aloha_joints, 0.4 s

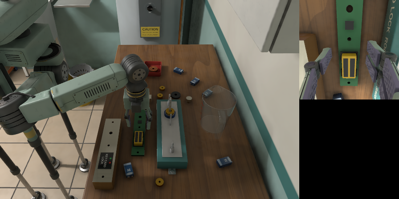R joints 83 106 -75 111 -69 98 -64, 620 -181 55, 0 0 -100, 100 9 0, 60. Torso joints 611. Base. Camera 730 -742 702, -9 73 -68, 99 10 -2
[1.454, 1.851, -1.300, 1.938, -1.210, 1.710, -1.113, 0.50, 0.611, 0.000, 0.000, 0.000]

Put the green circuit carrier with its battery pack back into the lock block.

[1.452, 1.839, -1.315, 1.947, -1.224, 1.700, -1.108, 0.50, 0.611, 0.000, 0.000, 0.000]
